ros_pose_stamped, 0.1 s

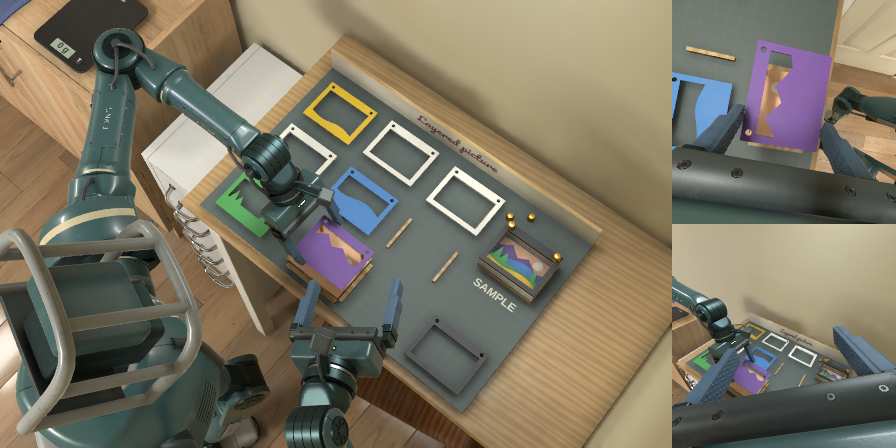R 376 -17 1288, 51 82 -26, 84 -42 34, 110. L 372 194 994, 21 -39 -89, -87 -49 1, 89. Base. Camera 286 -383 2379, 8 39 -92, 94 -32 -5
right_pose: {position: {x: 0.3758, y: -0.0171, z: 1.2880}, orientation: {x: -0.612, y: -0.503, z: -0.577, w: 0.197}}
right_gripper: {position: 0.1100}
left_pose: {position: {x: 0.3722, y: 0.1940, z: 0.9940}, orientation: {x: 0.841, y: -0.490, z: 0.196, w: 0.120}}
left_gripper: {position: 0.0892}
base: {forward: 0.0000, left: 0.0000, turn_left: 0.000}

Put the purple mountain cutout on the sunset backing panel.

right_pose: {position: {x: 0.3759, y: -0.0172, z: 1.2879}, orientation: {x: -0.612, y: -0.503, z: -0.577, w: 0.197}}
left_pose: {position: {x: 0.3648, y: 0.2010, z: 0.9891}, orientation: {x: 0.841, y: -0.491, z: 0.194, w: 0.120}}
left_gripper: {position: 0.0829}
